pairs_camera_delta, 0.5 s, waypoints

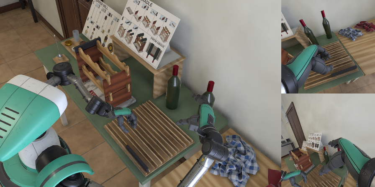R 168 58 1029, -52 -11 85, 54 -81 23, 96, tips 15 -12 123, 21 106 124, 4 106 125, -13 107 122, -28 104 102. L -49 161 1311, 29 83 48, -77 50 -40, 25, tips 15 -27 125, 21 -67 125, 4 -67 125, -12 -67 122, -27 -70 109. Base. Camera 2087, 0 -70 -71

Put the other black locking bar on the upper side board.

R: position x=+0 y=+0 z=+0 thumb thumb_x=+0 thumb_y=+0 thumb_z=+0 | L: position x=+29 y=+126 z=+49 rotation rx=-0.5 ry=+4.7 rz=+6.4 grip=+1 thumb thumb_x=+0 thumb_y=+0 thumb_z=+0 ring ring_x=+0 ring_y=+0 ring_z=+0 little little_x=+0 little_y=+0 little_z=+0
